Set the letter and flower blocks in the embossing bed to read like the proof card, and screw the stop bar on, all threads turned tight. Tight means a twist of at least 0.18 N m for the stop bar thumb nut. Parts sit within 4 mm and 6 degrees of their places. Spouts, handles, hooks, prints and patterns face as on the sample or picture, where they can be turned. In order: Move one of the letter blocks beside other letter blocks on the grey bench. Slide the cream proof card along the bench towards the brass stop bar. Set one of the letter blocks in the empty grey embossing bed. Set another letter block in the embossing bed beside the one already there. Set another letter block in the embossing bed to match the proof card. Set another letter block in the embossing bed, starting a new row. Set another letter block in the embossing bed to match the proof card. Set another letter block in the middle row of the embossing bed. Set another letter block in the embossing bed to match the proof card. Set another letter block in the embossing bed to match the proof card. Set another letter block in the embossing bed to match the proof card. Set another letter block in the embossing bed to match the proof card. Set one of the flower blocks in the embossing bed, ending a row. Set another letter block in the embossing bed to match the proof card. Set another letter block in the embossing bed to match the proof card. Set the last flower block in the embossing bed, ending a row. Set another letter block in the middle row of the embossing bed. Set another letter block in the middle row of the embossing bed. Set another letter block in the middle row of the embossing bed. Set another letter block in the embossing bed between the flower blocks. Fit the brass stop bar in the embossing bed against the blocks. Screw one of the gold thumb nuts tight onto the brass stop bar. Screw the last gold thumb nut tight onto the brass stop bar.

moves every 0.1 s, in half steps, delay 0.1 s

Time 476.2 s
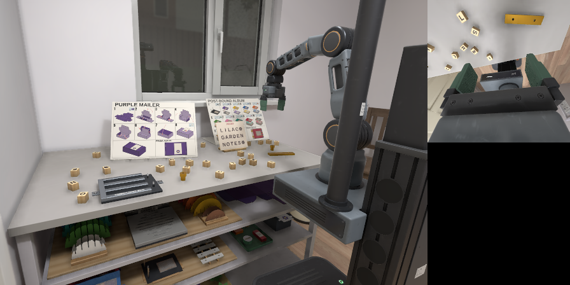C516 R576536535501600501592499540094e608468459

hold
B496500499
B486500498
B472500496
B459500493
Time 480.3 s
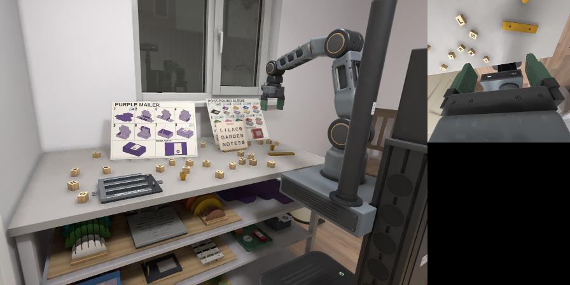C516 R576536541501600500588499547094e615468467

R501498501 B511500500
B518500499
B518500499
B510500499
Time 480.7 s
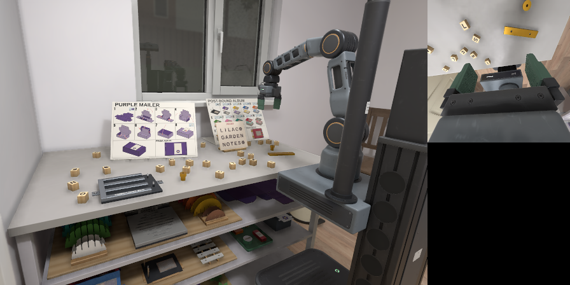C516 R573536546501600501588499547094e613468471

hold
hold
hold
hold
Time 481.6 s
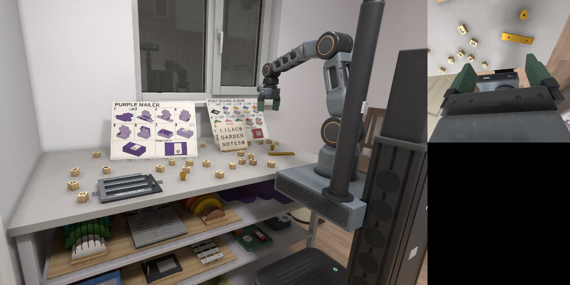C516 R574538549501600500586499552094e611469477

R550572584500462500460
R553578589500458500500
R553580592501458501460
R556580592501458501463
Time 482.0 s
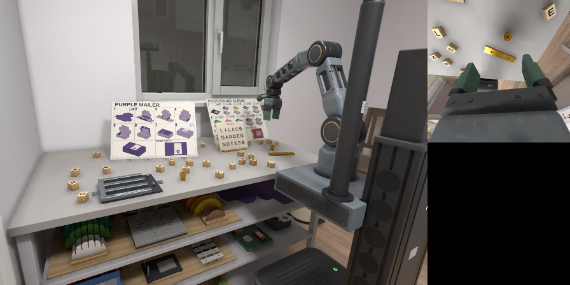C516 R584552565500600499570500571082e609475492

R556580592503458500500
R553578589501460499500
R547574581501464499500
R537566565501470501500
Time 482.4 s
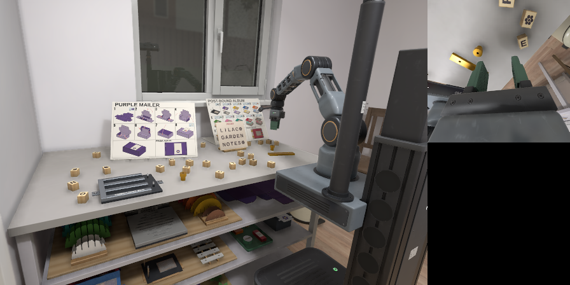C516 R597571586500600499543500590042e611488510

R528556549501478501500
R516540529503486500500
R509530514
R502516504
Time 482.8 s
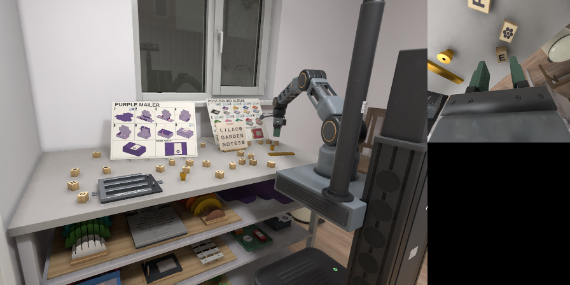C516 R603583597500600499527501596041e613500520

R501510501500500500500
hold
hold
hold
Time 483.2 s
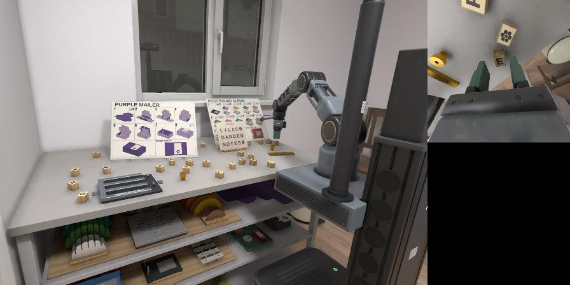C516 R603585597500600500526500597041e613501521

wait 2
R500508500
R503518500500502500500
R503526500
R503530500
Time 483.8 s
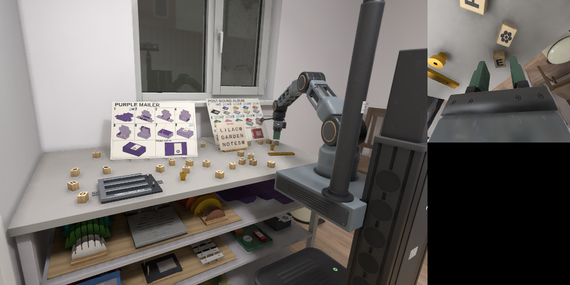C516 R603587597500600500526500596041e613502521

R503528500
R501524501500500500476
R500516500
R499510499
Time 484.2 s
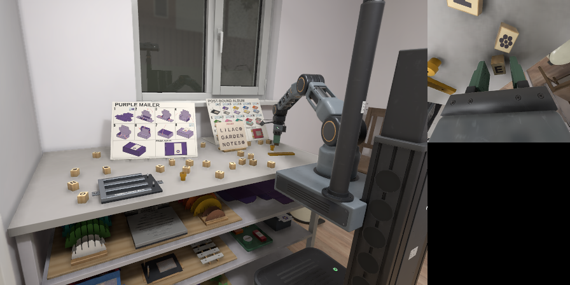C516 R604593598500600500527500596041e613504523

hold
R500500500
hold
hold
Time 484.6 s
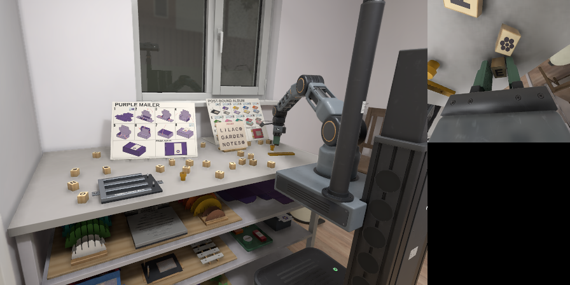C516 R604594597500600500527500596025e613505523

hold
hold
R500482500500500500495
R500462500
R497440497
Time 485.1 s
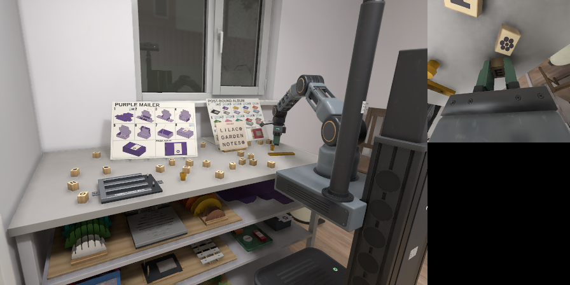C516 R604593597500600500527500596022e613504523

R493432493500502500500
R481448479500506500500
R465474464500512500500
R445492445499518499500
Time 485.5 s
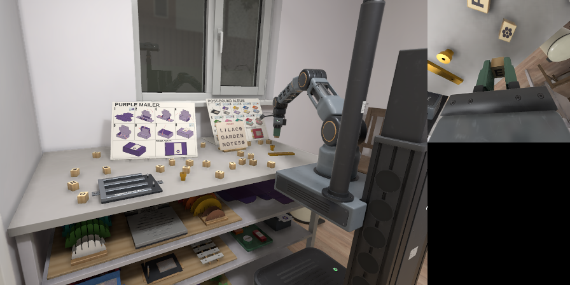C516 R602581596500600500529500596022e613498518

R429500430499522499500
R417504416500526500500
R411504410500528500500
R410502409499528501500
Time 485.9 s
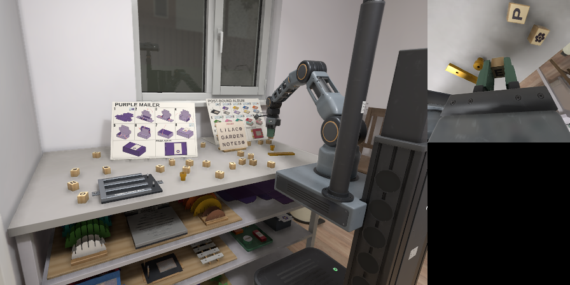C516 R588580582500600500543499590022e607489510

R408504408499528501500
R410504406497530500500
R408504408499530499500
R408504408500528500500
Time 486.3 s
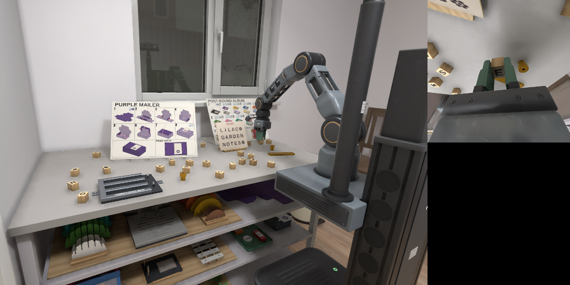C516 R571581565500600501559499581022e599483500

R408502408499528501500
R408502408499528501500
R408504408499530501500
R413508412500528500500
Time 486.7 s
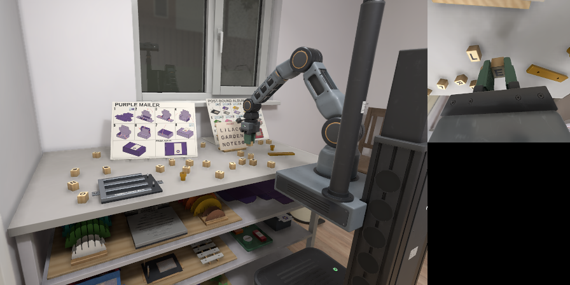C516 R552582545500600500574499567022e592480491

R423510424500524500500
R439516439499520501500
R455524455499514501500
R472528474499508501500
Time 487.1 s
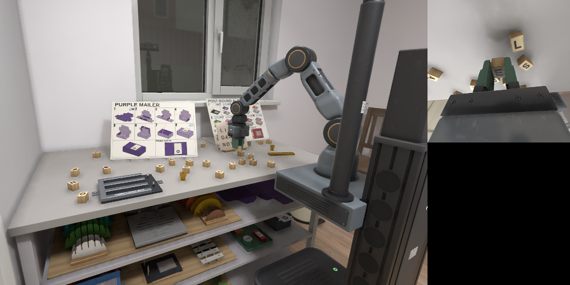C516 R534584527501600501587499550022e585481485

R486526489500504500500
R496520496
R500512500
R501508501
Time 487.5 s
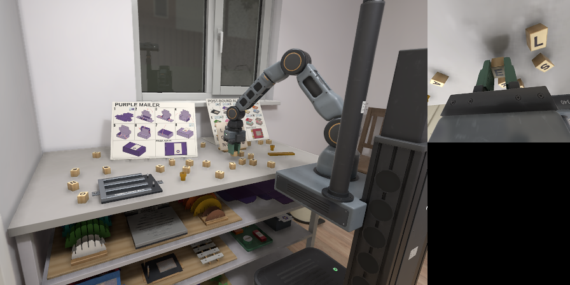C516 R530589523500600500588500547022e581483485

hold
hold
R500498500
hold
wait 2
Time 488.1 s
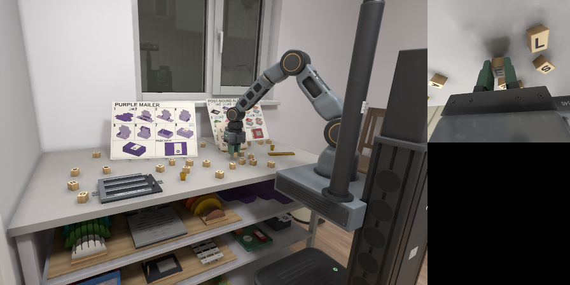C516 R530590523500600500588500547022e580484485

R500506500
R500514500497500500500
R500516500
R500514500
R500510500
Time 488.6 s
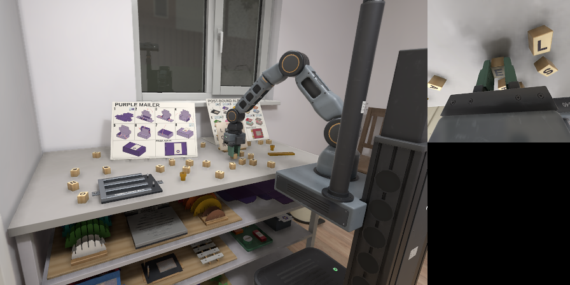C516 R530592523500600499588500547022e579485486

R500508500
hold
hold
R500500500500500500510
hold
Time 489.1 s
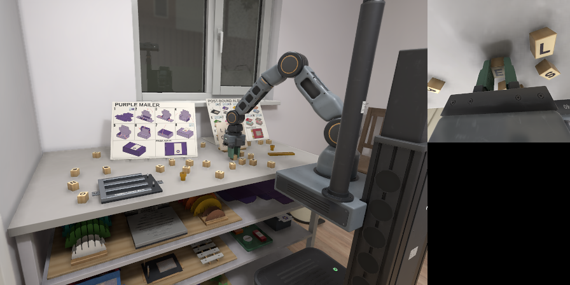C516 R530594523500600499588500547022e579486487

hold
hold
hold
hold
R500488500
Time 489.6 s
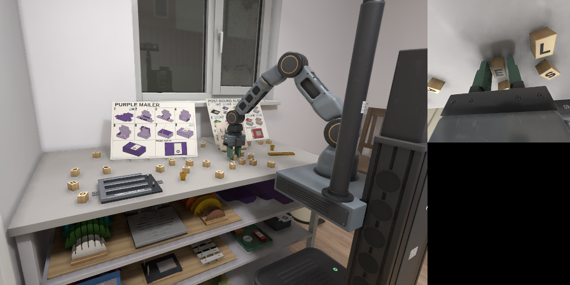C516 R530594523500600499588500547032e579486487

R501474501
R503458503499502501500
R506454508499506501500
R516462524497518506500
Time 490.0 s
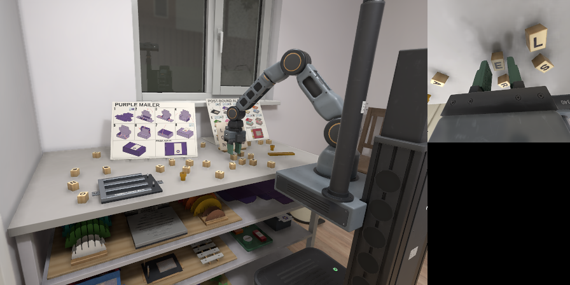C516 R530588523500600499589501546032e581484485

R529476539495530509500
R547486561489546514500
R557486576486558517500
R567484589482566519500
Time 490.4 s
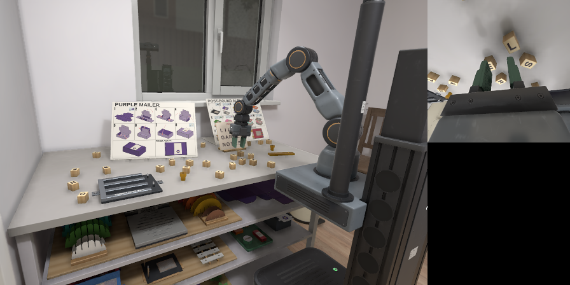C516 R537583533491599494597510521032e587481487

R573480594478570520500
R576478600474572519500
R576474600469572518500
R576472600465572517500
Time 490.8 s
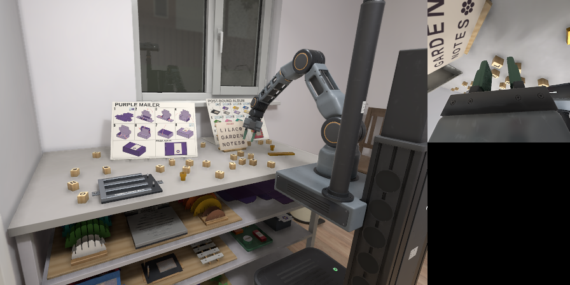C516 R553578553472595487592523468032e597481497

R576470597464568515500
R565472592458562515500
R546476582454558517500
R514486563450550524500
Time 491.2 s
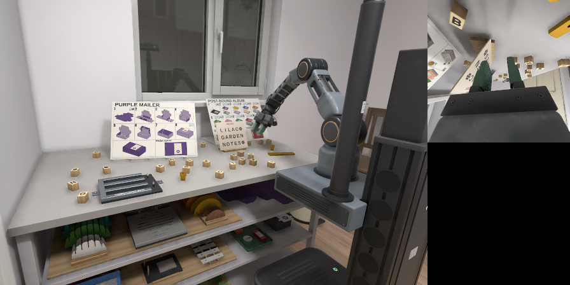C516 R567572573453586478563515424032e607488509

R481492546446540531504
R447498530442530538500
R427500519438522546500
R420498515436514550500
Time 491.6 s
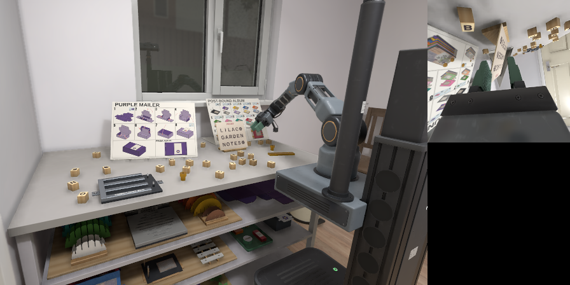C516 R562570582428559465538491408036e611503522

R427492516439510550500
R442490517446506542500
R458488518453504535500
R474490516467500526500
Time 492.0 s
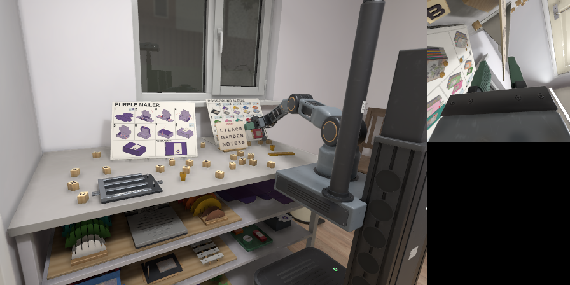C516 R549569586413516454539465415036e607527531

R485494510478500518500
R492498503489500509500
R494500500
hold
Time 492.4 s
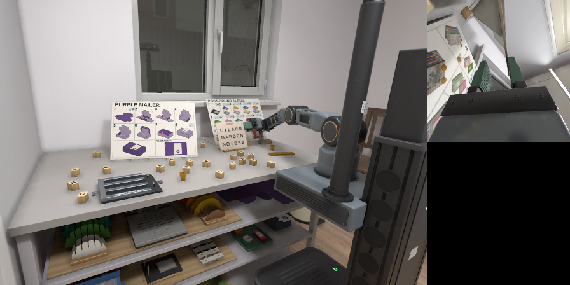C516 R547568588412500453543458420036e606541532

hold
hold
R490500496
R479500491
R471500487
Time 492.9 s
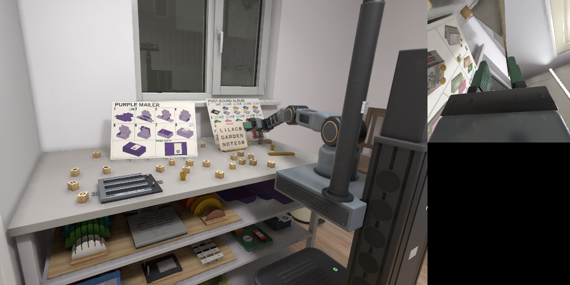C516 R546568587412500453543458420036e606540532

R473500485
R477500486
R478500488
hold
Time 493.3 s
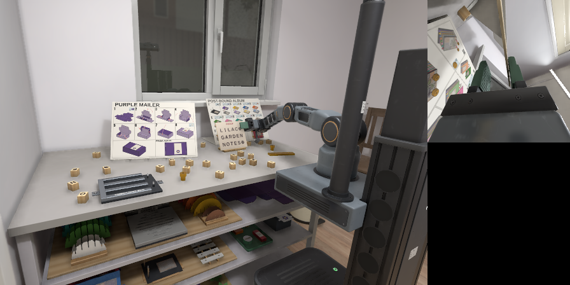C516 R540568585412500453543458420036e603537531

R496500499
hold
R500500500500500500497
hold
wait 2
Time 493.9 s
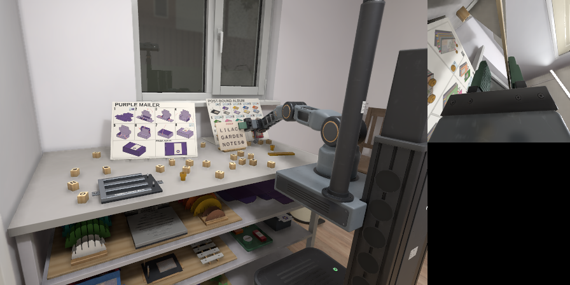C516 R539568584412500453543458420036e602536531

hold
R500500500500500500497
hold
R500500500500500500497
